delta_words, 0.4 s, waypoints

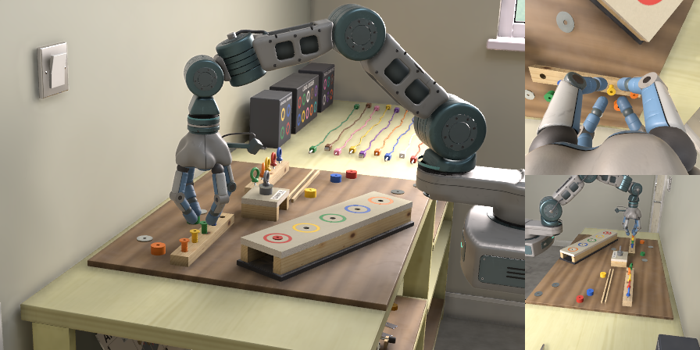R -98 520 1523, 1 100 0, -79 0 -62, 31, tips 0 -25 157, 24 0 157, 0 25 157, -25 0 157. Base. Camera 614, 1 28 96, 100 -3 0

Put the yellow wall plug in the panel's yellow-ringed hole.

R left 17 down 1 away 5 tipleft 1 open 1t500501500i500500500m500500500r500500500 B500500500
